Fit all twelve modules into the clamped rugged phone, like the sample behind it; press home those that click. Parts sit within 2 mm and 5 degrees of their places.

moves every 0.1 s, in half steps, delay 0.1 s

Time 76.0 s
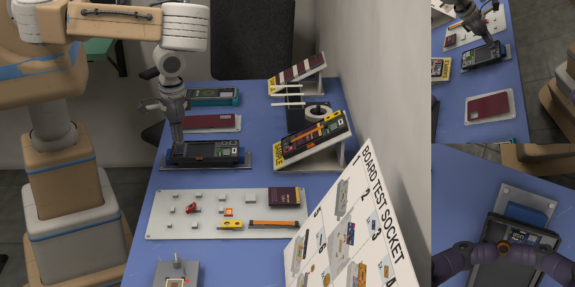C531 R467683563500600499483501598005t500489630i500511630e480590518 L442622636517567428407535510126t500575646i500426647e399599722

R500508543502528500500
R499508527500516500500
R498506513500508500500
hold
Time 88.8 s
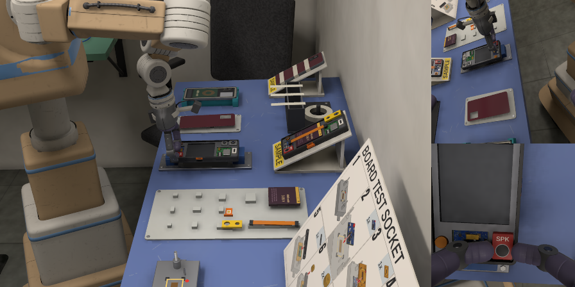C531 R466687558513599501495502400016t500483630i500516631e481589519 L442622636517567427407535510126t500575646i500426647e398599722

hold
hold
R498496500
R500490498500500502500
R500488498
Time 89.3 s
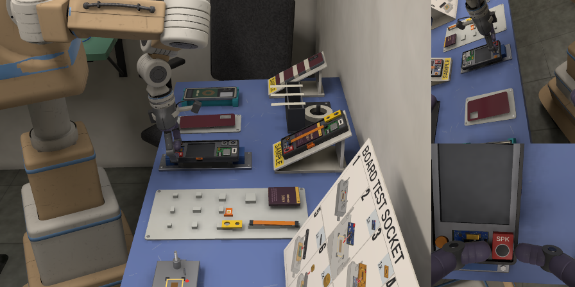C531 R466686558513599501495502400021t500481630i500518631e481589519 L442622636517567427407535510126t500575646i500426647e398599722

hold
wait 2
Rt500507500i500495500
hold
Ri500495500
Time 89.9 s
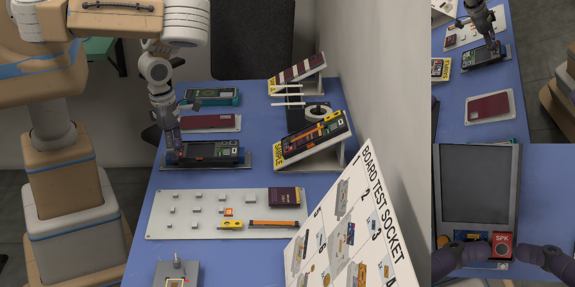C531 R466685558512599501495502400019t500482630i500518631e480588518 L442622636517567427407535510126t500575646i500426647e398599722

Rt500503500i500495500
Rt500502500i500495500
Rt500503500i500495500
Rt500504500i500495500
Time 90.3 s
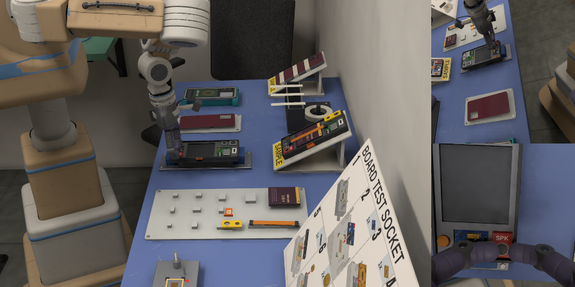C531 R466685558512599501495502400006t500488631i500511631e480588518 L442622636517567427407535510126t500575646i500426647e398599722

Rt500504500i500495500
Rt500504500i500495500
Rt500501498i500497498
R500502500t500503498i500495497
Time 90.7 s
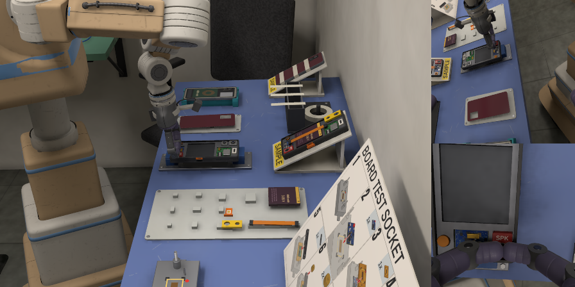C531 R466685558512599501495502400000t500493631i500506631e480588518 L442622636517567427407535510126t500575646i500426647e398599722

R500508500
R500516498500502500500i500496498
R498524498t500502499
R498526498t500507496i500489494
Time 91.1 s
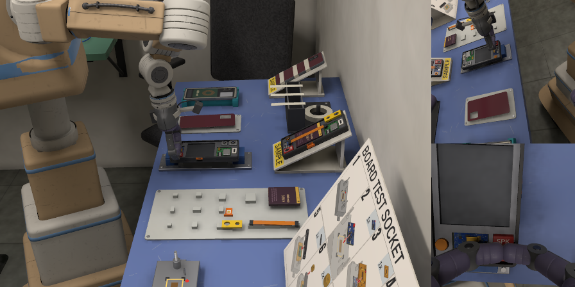C531 R467687558513599501494502400000t500493628i500506629e480589518 L442622637517567427407535510126t500575646i500426647e398599722

R500498498t500512494i500481490
Rt500514493i500478487
Ri500478485
hold
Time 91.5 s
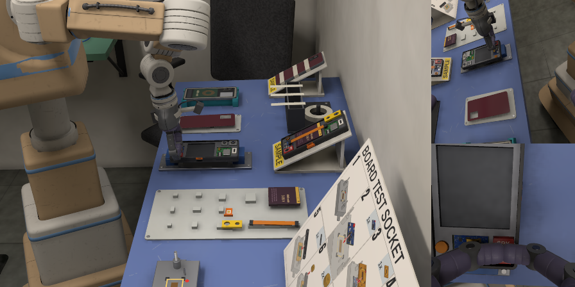C531 R467687558512599501494502400000t500494628i500505629e480589518 L442622637517567427407535510126t500575646i500426647e398599722

hold
hold
R496492499t500511492i500481487
R496482499502502500500t500503497i500492495
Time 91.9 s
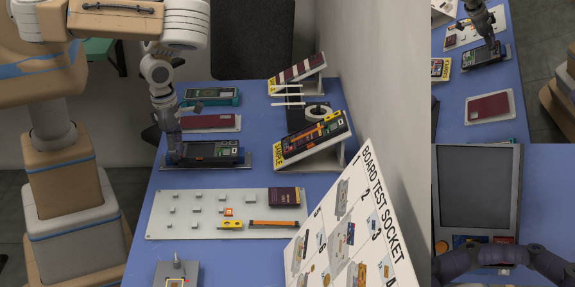C531 R467687558512599501494502400000t500494629i500505629e480589518 L442622637517567427407535510126t500575646i500426647e398599722

R499482504506516501500t500495500i500504500
R498486511511532504500t500492501i500508501
R498490519518558511500
R499494525524578516500
